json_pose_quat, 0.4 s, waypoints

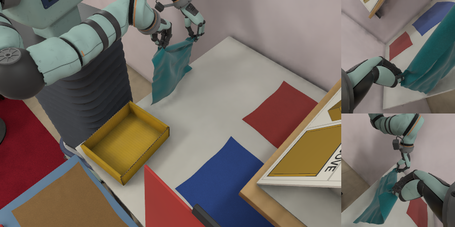R 396 31 240, 0 0 -100, 24 97 0, 0, tips 15 40 102, 19 47 105, 6 44 104. L 423 202 163, 0 0 -100, -100 -2 0, 0, tips 17 -40 102, 18 -50 106, 6 -39 102. Base. Camera 739 -506 780, -29 50 -81, 87 49 -1
{"right": {"position": [0.396, 0.031, 0.240], "rotation": [0.001, -0.122, -0.992, 0.001], "gripper": 0.000, "thumb": [0.015, 0.040, 0.102], "index": [0.019, 0.047, 0.105], "middle": [0.006, 0.044, 0.104]}, "left": {"position": [0.423, 0.202, 0.163], "rotation": [0.001, 0.715, -0.699, 0.001], "gripper": 0.000, "thumb": [0.017, -0.040, 0.102], "index": [0.018, -0.050, 0.106], "middle": [0.006, -0.039, 0.102]}, "base": [0.000, 0.000, 0.000]}

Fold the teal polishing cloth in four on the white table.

{"right": {"position": [0.422, 0.030, 0.221], "rotation": [0.001, -0.123, -0.992, 0.001], "thumb": [0.018, 0.069, 0.082], "index": [0.016, 0.022, 0.091], "middle": [0.004, 0.034, 0.098]}, "left": {"position": [0.441, 0.201, 0.145], "rotation": [0.000, 0.724, -0.690, 0.001], "thumb": [0.018, -0.070, 0.082], "index": [0.016, -0.020, 0.090], "middle": [0.004, -0.034, 0.099]}}
